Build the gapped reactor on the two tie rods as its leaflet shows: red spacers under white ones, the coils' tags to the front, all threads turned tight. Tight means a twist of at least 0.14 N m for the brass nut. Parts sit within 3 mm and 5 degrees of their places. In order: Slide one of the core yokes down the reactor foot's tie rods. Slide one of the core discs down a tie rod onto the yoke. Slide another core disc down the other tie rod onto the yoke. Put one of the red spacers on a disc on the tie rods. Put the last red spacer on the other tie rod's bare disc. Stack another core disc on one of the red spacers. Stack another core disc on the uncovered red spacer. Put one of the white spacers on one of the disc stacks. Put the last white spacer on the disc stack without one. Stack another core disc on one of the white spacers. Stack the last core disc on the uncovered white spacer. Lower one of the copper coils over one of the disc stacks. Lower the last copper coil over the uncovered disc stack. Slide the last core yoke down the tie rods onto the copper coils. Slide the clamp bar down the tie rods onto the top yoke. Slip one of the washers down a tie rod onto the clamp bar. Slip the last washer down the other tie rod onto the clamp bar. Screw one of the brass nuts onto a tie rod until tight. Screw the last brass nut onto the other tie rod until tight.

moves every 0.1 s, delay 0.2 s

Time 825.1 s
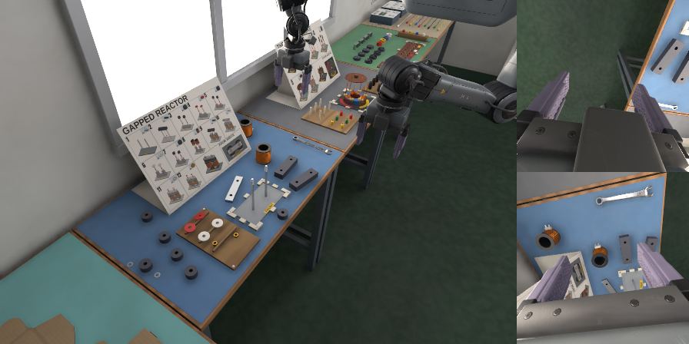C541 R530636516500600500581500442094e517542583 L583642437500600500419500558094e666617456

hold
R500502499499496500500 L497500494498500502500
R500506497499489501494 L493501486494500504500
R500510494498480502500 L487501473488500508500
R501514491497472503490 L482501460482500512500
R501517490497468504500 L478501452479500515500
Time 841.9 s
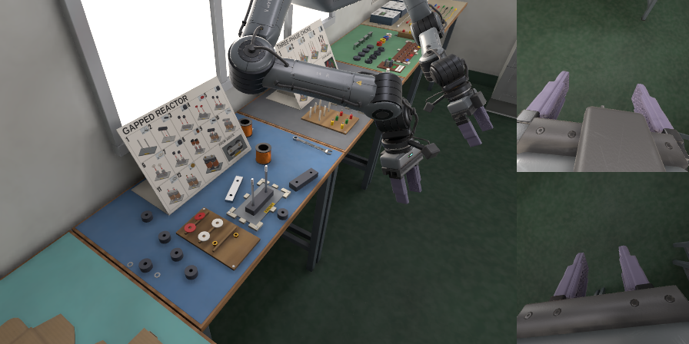C541 R595651400533589469423506436046e497575425 L662642449551571452431501428094e654604563

R445507494507519502500
R445507495507519503500
R445506494506519503500
R445506494505519503500
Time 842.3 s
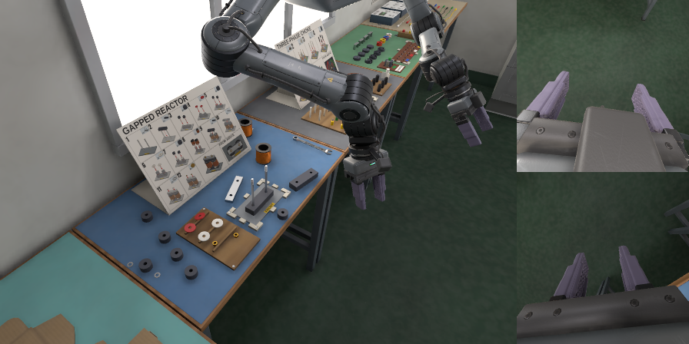C541 R571654397522593472409510460046e484566427 L662642449551571452431500428094e654604563

R445506494505519503500
R445506494504519503500
R445506494503520503500
R444506494503520503500
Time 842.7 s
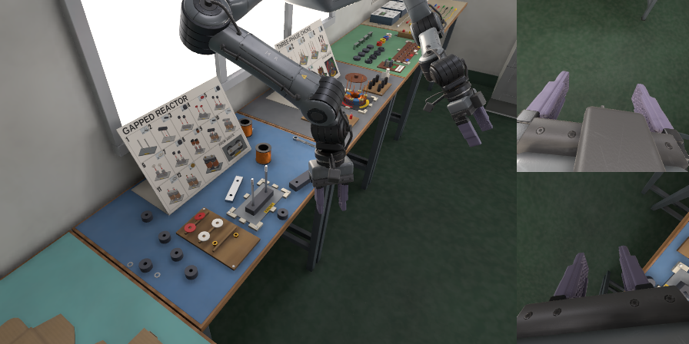C541 R543657394509597476400508494046e475555429 L662642449551571452431500428094e654604563

R444506494503519503500
R445506494502519504500
R445506494501520504500
R446505494501520504500
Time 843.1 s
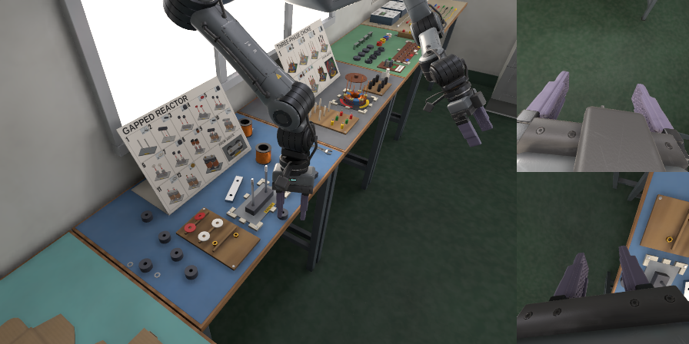C541 R518660392498598479403503524046e470543431 L662642449551571452431500428094e654604563

R445505494500519504500
R445505494499519504500
R445506494499519505500
R445505494499520505500
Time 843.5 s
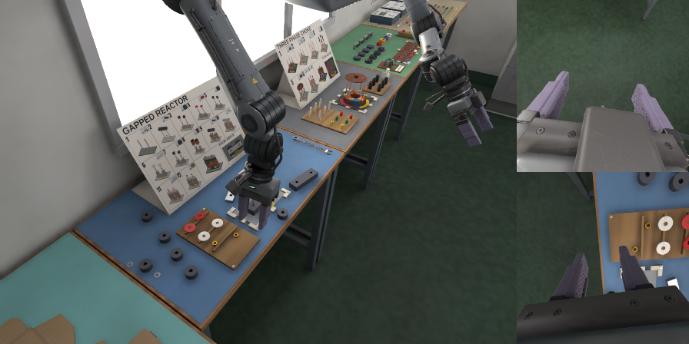C541 R493662390486597483415497553046e468536432 L662642449551571452431500428094e654604563

R445505495498520505500
R445505494497519505500
R445506494496519505500
R445505495496518505500
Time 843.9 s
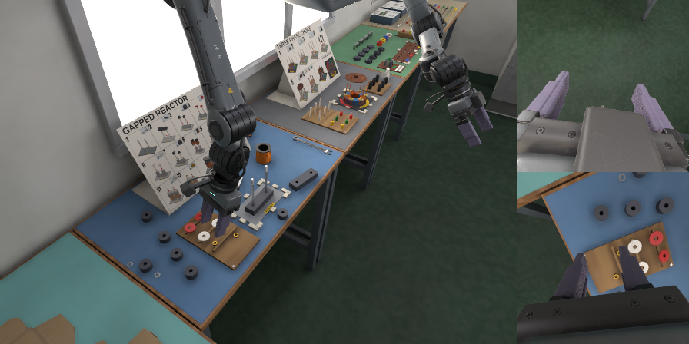C541 R468664387474596487435493576046e468535432 L662642449551571452431500428094e654604563

R445505495495518505500
R445504494495518506500
R448504494495518506500
R451504495494517505500
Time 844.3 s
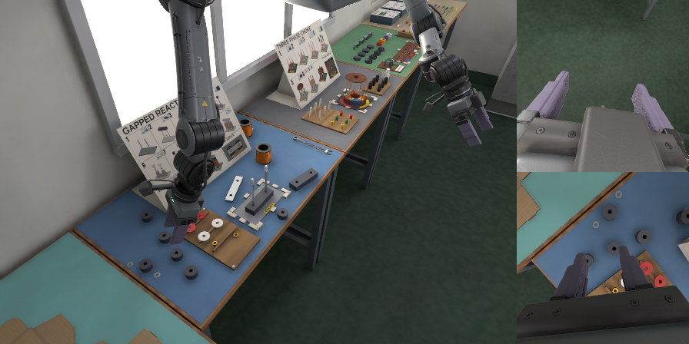C541 R446667385464593489457494590046e467538433 L662642449551571452431500428094e654604563

R463503496495512504500
R476502497497508503500
R489501499
hold
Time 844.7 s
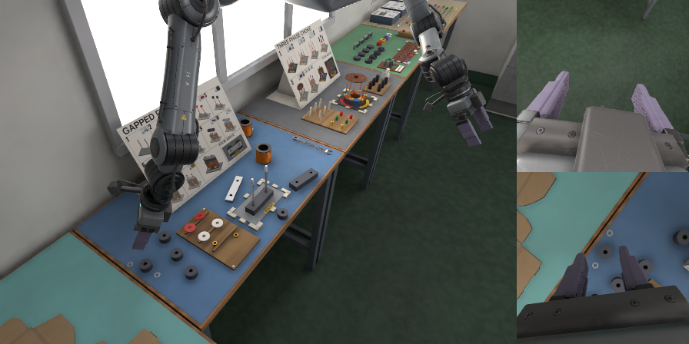C541 R426668383455589492480499598046e467547433 L662642449551571452431500428094e654604563

hold
hold
R500502499 L500502500
R500509499e501509500 L500509500e500509500
R501518500e500517500 L500517500e500518500
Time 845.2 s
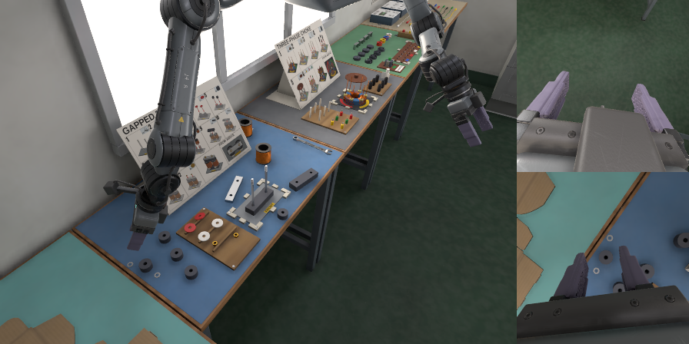C541 R423669383454588492484500599046e467548433 L662642449551571452431501428094e654604563

R501524501e500523500 L500523501e500522500
R499524501e501525500 L500524500e500521500
R500523500e501524500 L500524500e499521500
R500519500e500520500 L500520500e500520500
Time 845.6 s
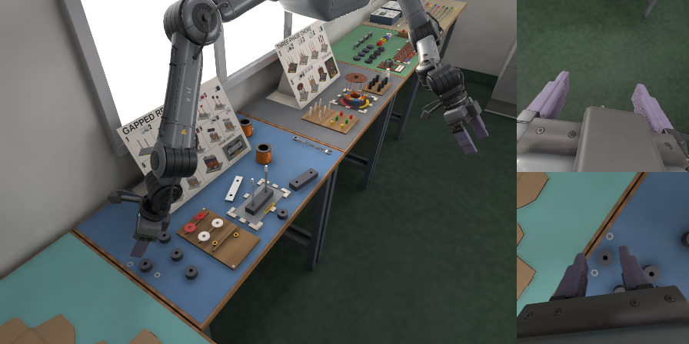C541 R423677383454588493484500599046e468556433 L662650449551571452431501428094e654611563

R500512500e499512500 L500512500e501518500
hold
R500500499
hold
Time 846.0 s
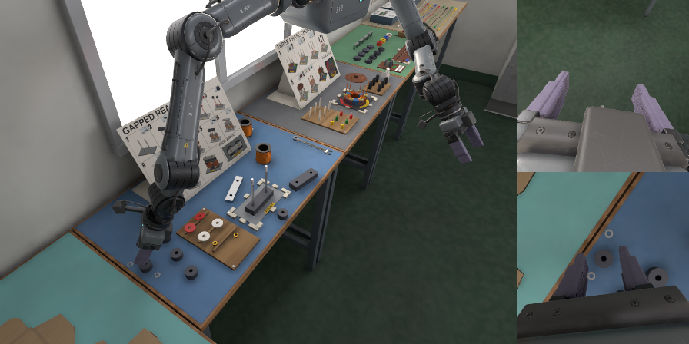C541 R423685383454588492484500599046e468564433 L662658449551571452431500428094e654620563

hold
hold
R500508500
R500516499
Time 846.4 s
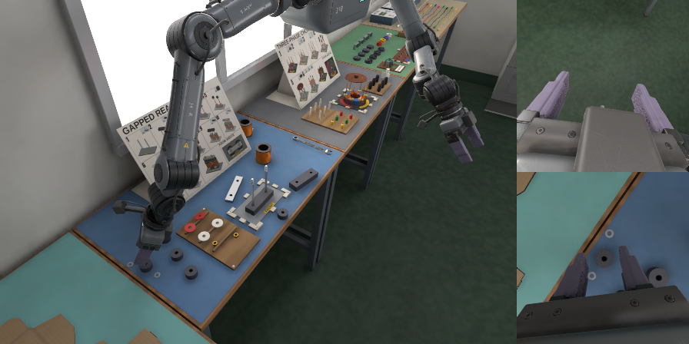C541 R423684383454588492484500599046e468564433 L662657449551571452431501428094e654620563

R500523500500500501500
R500525500
R500520500
R500512500
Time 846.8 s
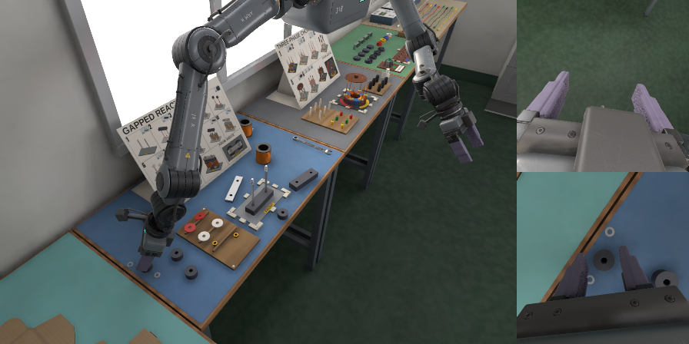C541 R423692383453588493484500599046e469572434 L662657449551571452431501428094e654620563

hold
hold
R500500500500500500482
hold
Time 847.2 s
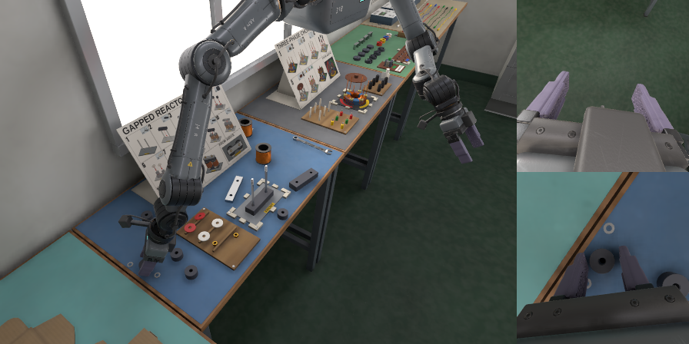C541 R423697383453588492484500599046e471579435 L662657449551571452431501428094e654620563

hold
hold
R500500500
hold
R500499500
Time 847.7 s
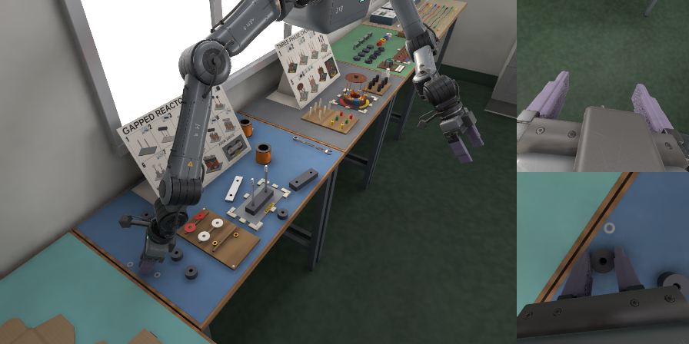C541 R423697382453588492484500599033e471579435 L662657449551571452431501428094e654620563

R500491500500500500494
R502481501499501500500
R510474507499505498500
R520473517500509497500
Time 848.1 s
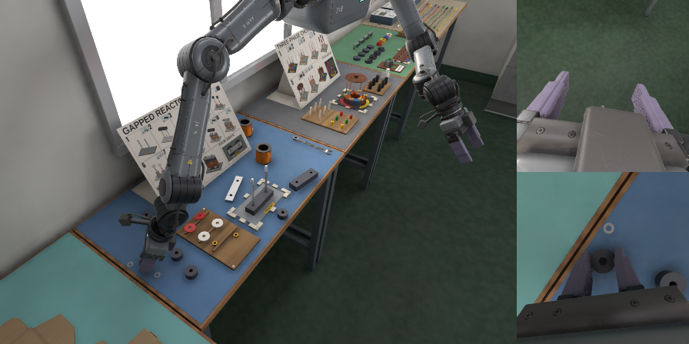C541 R423695383453588492484500599033e470577435 L662657449551571452431501428094e654620563

R530477526500514496500
R538481531500518496500
R541482533500519496500
R542482533500519496500
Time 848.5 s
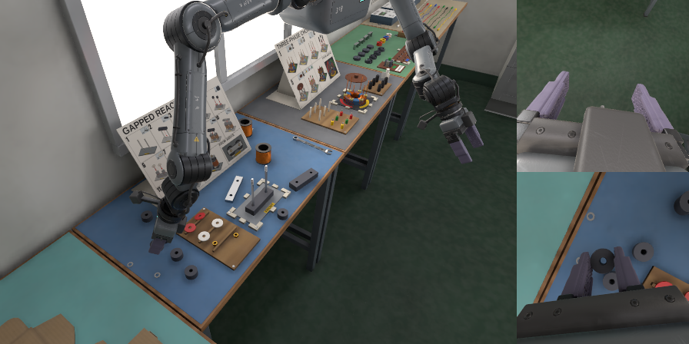C541 R434683391456590498500502600033e467559433 L662657449551571452431500428094e654620563

R542482533500519497500
R541482533501519498500
R541482533501519498500
R542481533501519498500
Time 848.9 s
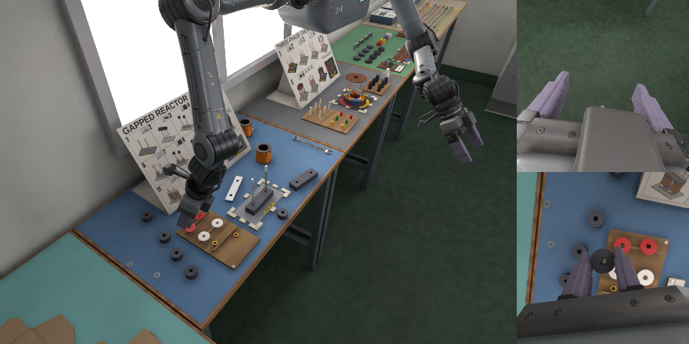C541 R452675406462592509529502596033e468546433 L662657449551571452431501428094e654620563

R541482533502519499500e496491505
R541482533502519499500e496495505
R542482534502519500500e498496503
R542481533503519501500e501497500
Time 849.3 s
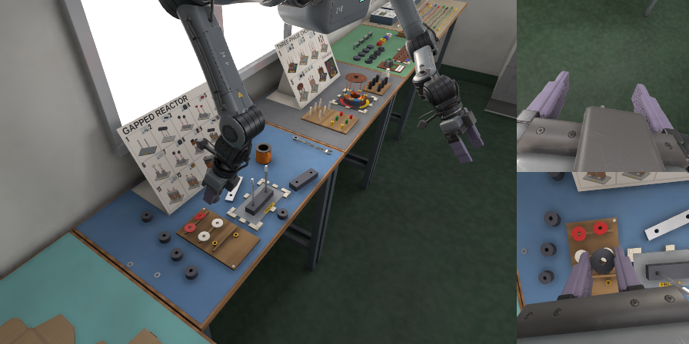C541 R470666420468592521555500584033e467539434 L662657449551571452431501428094e654620563

R542481533503520501500e499499501
R541482533503519502500e499503500
R541483532503518502500
R540486531504518502500
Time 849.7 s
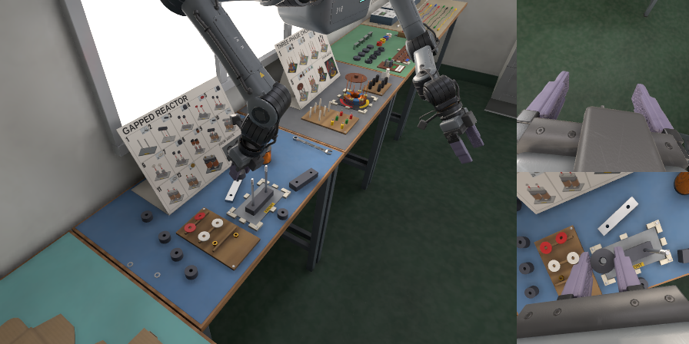C541 R487659433473591530574499567033e466537435 L662657449551571452431501428094e654620563

R532499525503515502500
R522512518502510502500
R513518510501505501500
R505518503501502500500
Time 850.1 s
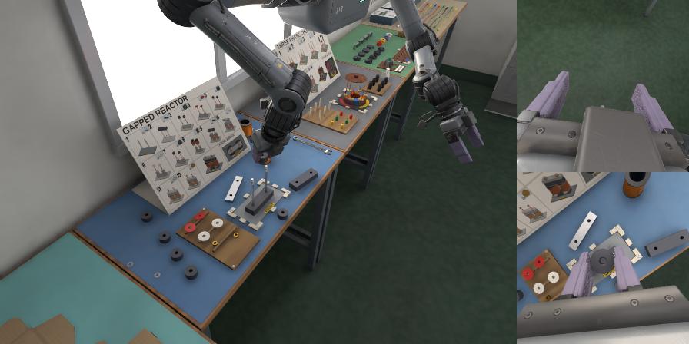C541 R504655447480589541590500544033e467542434 L662657449551571452431501428094e654620563

R501511501
R499504500
hold
hold
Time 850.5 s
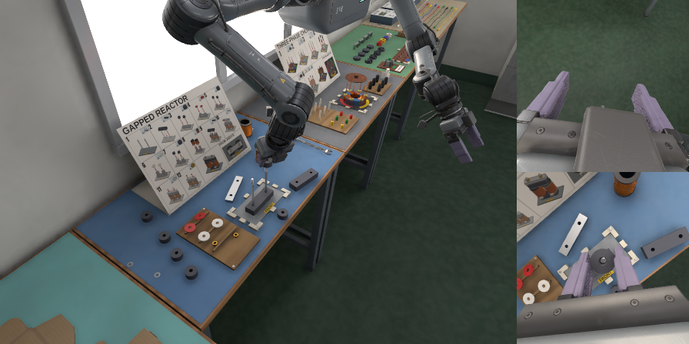C541 R507661449481588543591500541033e468550432 L662657449551571452431501428094e654620563

R500503499
R500507499
R499511500
R500515500
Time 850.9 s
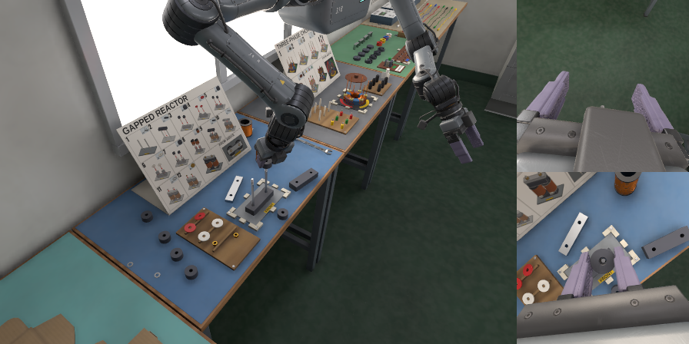C541 R506662448481588543591500541033e468551432 L662657449551571452431501428094e654620563

R500522500
R500529500
R500532500
R500533500
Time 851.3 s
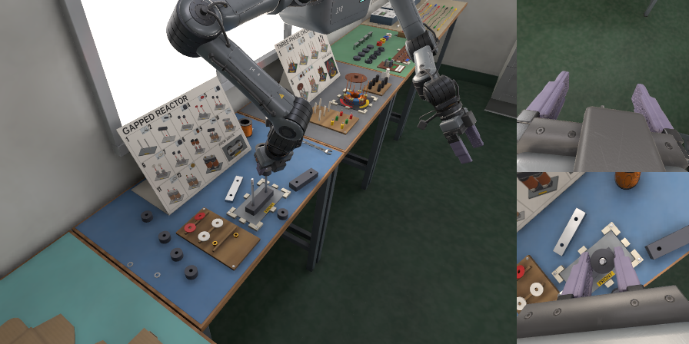C541 R506671448481588543591500541033e469557431 L662657449551571452431501428094e654620563

R500532500
R500529500
R500521499
R500513500500500500510
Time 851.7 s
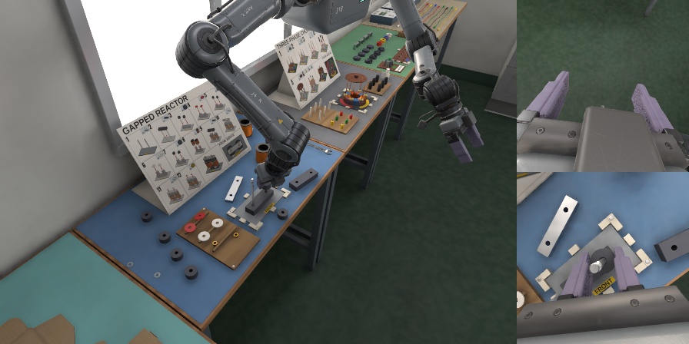C541 R506685448481588543591500541033e471569432 L662657449551571452431501428094e654620563

R500506500
hold
hold
L500500500
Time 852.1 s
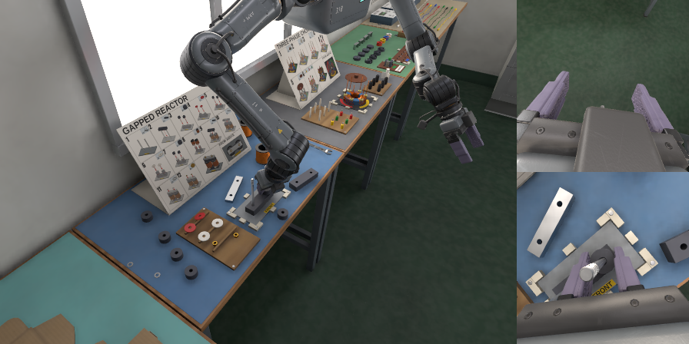C541 R506690448481588543591500541039e473575432 L662657449551571452431500428094e654620563

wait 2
R500491500
R500480500
R500468499
R500459499
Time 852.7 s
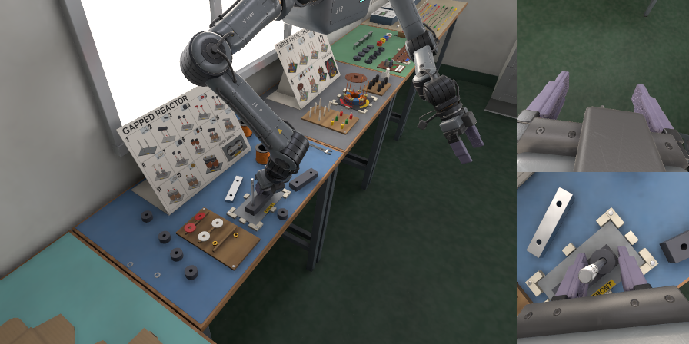C541 R506690448481588543591500541043e472574432 L662657449551571452431501428094e654620563

R498455498500499500500
R496456496500497500500
R491462487499493499500
R484471477498489497500
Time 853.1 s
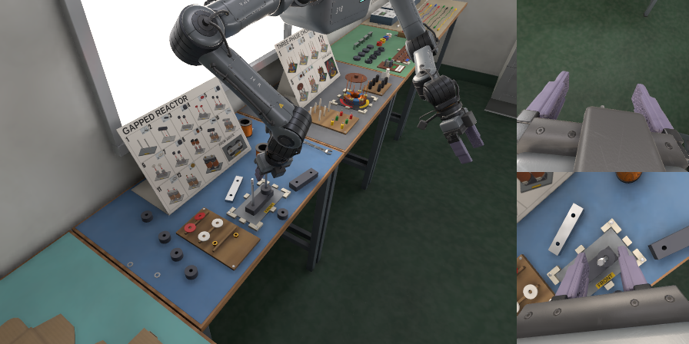C541 R506672448480588542591500542043e469559431 L662657449551571452431500428094e654620563

R476486467498484497500
R471501460498479497500
R470511458497478498500
R470515457497478498500
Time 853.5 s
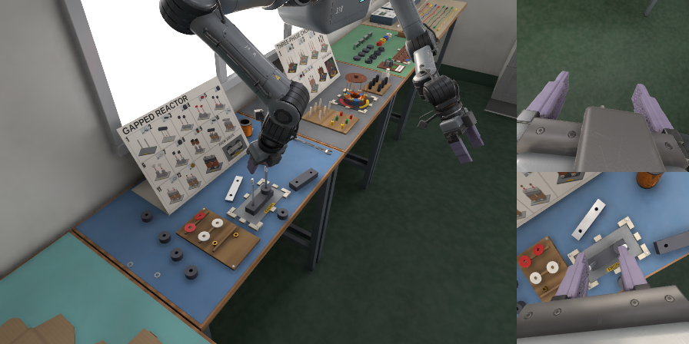C541 R499659438476590536582499557043e467545433 L662657449551571452431500428094e654620563

R470516457498477499500
R469516457498477500500
R470516457498477500500
R470516457498477501503
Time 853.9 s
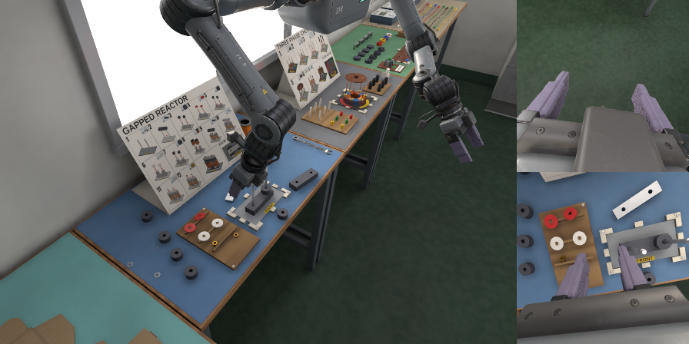C541 R485665419469592524558499581043e468547432 L662657449551571452431500428094e654620563

R469516457498477503500
R470516457499477503500
R471516457499478503500
R470515458499478505500
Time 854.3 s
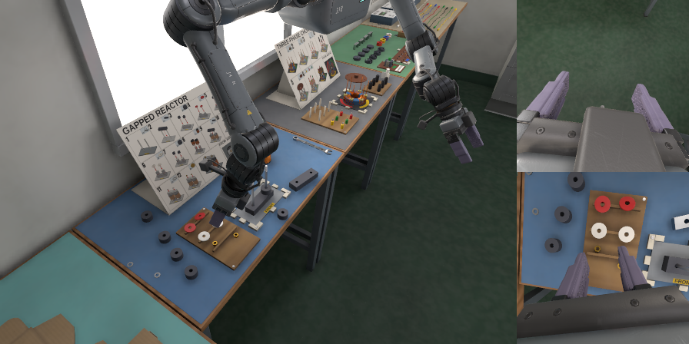C541 R471672400462592510526501596046e468553432 L662657449551571452431500428094e654620563

R473515462500480505500
R478515467500483504500
R487515479500489503500
R495515491
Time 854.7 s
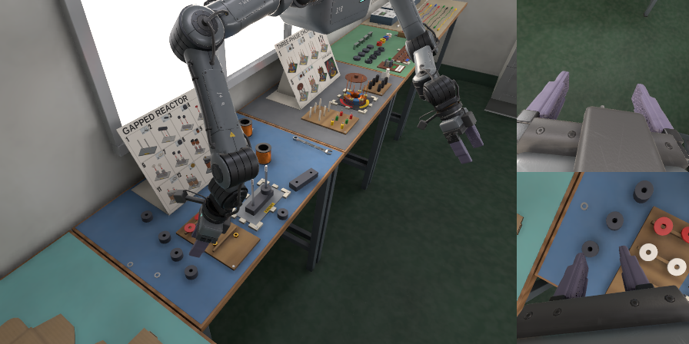C541 R458679382455589497494500600046e470563431 L662657449551571452431500428094e654620563

R499510498499499501500
hold
hold
R500508499
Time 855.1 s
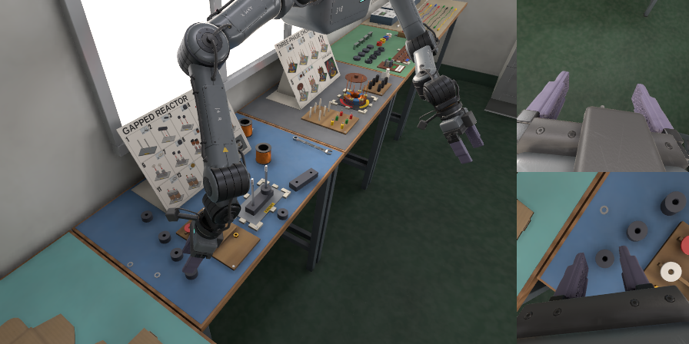C541 R454684377453588493484500599046e472570431 L662657449551571452431501428094e654620563

R500517500
R501523501
R500524500
R500519499
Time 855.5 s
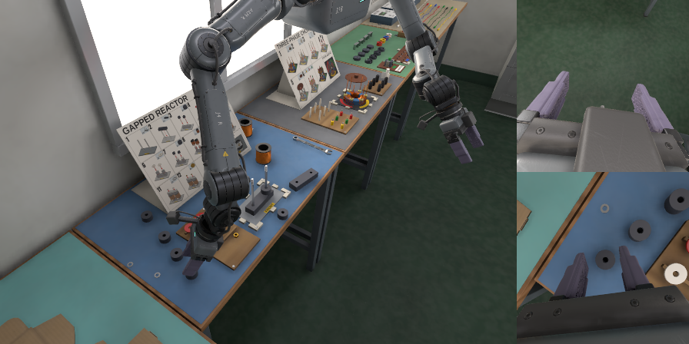C541 R454688377453588492484500599046e473574432 L662657449551571452431501428094e654620563

R500511500500499500481
R500504499
R500501500
hold
